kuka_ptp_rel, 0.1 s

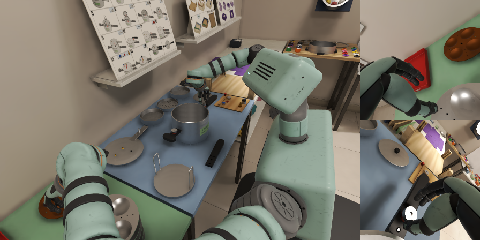R joints 124 79 -117 99 -134 120 -84, 517 -409 128, 0 0 -100, -15 -99 0, 37, tips 13 15 105, 20 65 106, 6 65 106. L joints 136 98 -113 110 -125 83 -138, 539 388 216, 0 0 -100, -91 -42 0, 44, tips 12 -11 105, 17 -67 105, 3 -68 105. Torso joints 165. Base. Camera 115 512 685, 43 -71 -56, -87 -49 -5

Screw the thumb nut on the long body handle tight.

R: PTP_REL {A1 0.17, A2 3.84, A3 0.47, A4 4.18, A5 -1.57, A6 -6.72, A7 -5.56}
R: GRIP(37.5)
L: GRIP(43.9)
